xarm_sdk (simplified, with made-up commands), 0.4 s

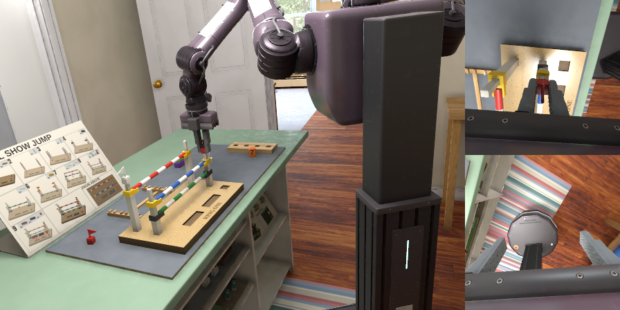R 420 -136 1099, 0 0 -100, 0 -100 0, 110. L 270 431 983, 4 -2 -100, -55 -84 0, 17. Base. Camera -910 471 1379, 93 -10 -34, -15 -98 -11
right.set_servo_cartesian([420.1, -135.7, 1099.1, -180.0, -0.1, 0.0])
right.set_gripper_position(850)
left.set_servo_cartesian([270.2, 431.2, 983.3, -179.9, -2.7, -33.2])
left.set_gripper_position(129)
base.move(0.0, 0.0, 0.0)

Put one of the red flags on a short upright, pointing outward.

right.set_servo_cartesian([419.9, -135.8, 1099.3, -180.0, -0.1, 0.0])
left.set_servo_cartesian([270.1, 431.2, 982.9, -180.0, -2.6, -33.2])
left.set_gripper_position(222)
